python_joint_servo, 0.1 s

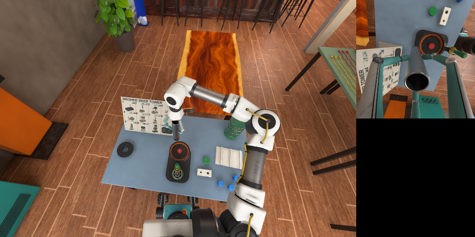R joints 118 23 -101 87 -69 90 88, 523 2 346, 0 1 -100, -89 45 1, 38, tips 0 -24 198, 22 13 199, -23 13 199. Torso joints 299. Base. Camera 115 -6 1109, 53 -1 -85, -2 -100 0
arm.servo_j([2.054, 0.410, -1.755, 1.517, -1.200, 1.574, 1.543])
arm.gripper.move(0.038)
arm.move_thumb(0.000, -0.024, 0.198)
arm.move_index(0.022, 0.013, 0.199)
arm.move_middle(-0.023, 0.013, 0.199)
torso.move(0.299)
base.move(0.000, 0.000, 0.000)

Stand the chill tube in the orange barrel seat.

arm.servo_j([2.072, 0.443, -1.740, 1.631, -1.187, 1.565, 1.625])
arm.gripper.move(0.023)
arm.move_thumb(0.000, -0.011, 0.194)
arm.move_index(0.004, 0.003, 0.192)
arm.move_middle(-0.003, 0.002, 0.192)
